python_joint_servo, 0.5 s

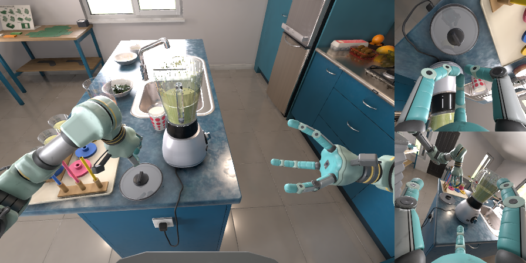R joints 3 49 6 116 153 -75 48, 392 -212 292, 21 98 1, 98 -21 0, 142, tips 0 -82 146, 71 41 147, -71 41 146. L joints 52 38 -45 120 107 -139 23, 503 205 168, 35 -3 -94, -1 100 -4, 8, tips 0 17 142, 8 -5 140, -8 -5 140. Torso joints 504. Base. Head 0 43. Camera 108 -1 644, 73 0 -68, 0 -100 0
right.servo_j([0.060, 0.863, 0.103, 2.026, 2.676, -1.302, 0.832])
right.gripper.move(0.142)
right.move_thumb(0.000, -0.082, 0.146)
right.move_index(0.071, 0.041, 0.147)
right.move_middle(-0.071, 0.041, 0.146)
left.servo_j([0.915, 0.664, -0.786, 2.100, 1.863, -2.430, 0.394])
left.gripper.move(0.008)
left.move_thumb(0.000, 0.017, 0.142)
left.move_index(0.008, -0.005, 0.140)
left.move_middle(-0.008, -0.005, 0.140)
torso.move(0.504)
base.move(0.000, 0.000, 0.000)
head.move(0.001, 0.750)

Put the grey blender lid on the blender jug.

right.servo_j([0.060, 0.862, 0.102, 2.025, 2.675, -1.303, 0.831])
right.move_thumb(0.000, -0.081, 0.147)
left.servo_j([0.639, 0.580, -0.681, 2.075, 1.489, -2.322, 0.122])
left.gripper.move(0.036)
left.move_thumb(0.000, 0.026, 0.146)
left.move_index(0.023, -0.013, 0.146)
left.move_middle(-0.022, -0.013, 0.147)
